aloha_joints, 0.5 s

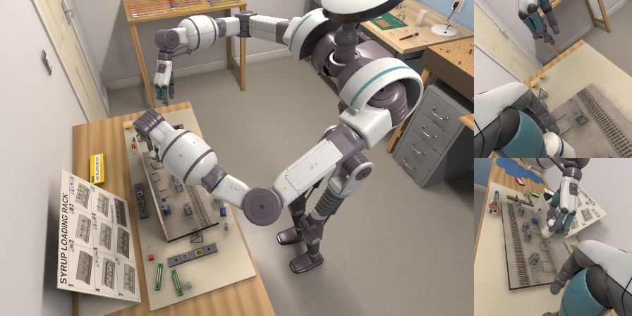R joints 53 71 -36 104 97 -67 -32, 619 -400 1083, 0 0 -100, 57 82 0, 18, tips 21 31 153, 23 85 155, 9 55 93. L joints 74 15 -56 84 70 -78 -30, 723 -120 1044, 8 8 -99, -10 99 7, 34, tips 22 -29 153, 30 -82 155, 6 -84 154. Torso joints 543. Base. Camera 686 809 1958, -21 -64 -74, -95 31 -1
[1.291, 0.264, -0.983, 1.466, 1.222, -1.367, -0.528, 0.28, 0.022, -0.029, 0.153, 0.030, -0.082, 0.155, 0.006, -0.084, 0.154, 0.926, 1.247, -0.624, 1.822, 1.689, -1.176, -0.567, 0.15, 0.021, 0.031, 0.153, 0.023, 0.085, 0.155, 0.009, 0.055, 0.093, 0.543, 0.000, 0.000, 0.000]

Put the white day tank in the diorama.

[1.315, 0.080, -1.037, 1.260, 1.153, -1.295, -0.586, 0.16, 0.023, -0.035, 0.152, 0.030, -0.078, 0.154, 0.006, -0.081, 0.154, 0.925, 1.247, -0.623, 1.823, 1.689, -1.174, -0.567, 0.15, 0.022, 0.031, 0.153, 0.023, 0.085, 0.154, 0.009, 0.055, 0.093, 0.543, 0.000, 0.000, 0.000]
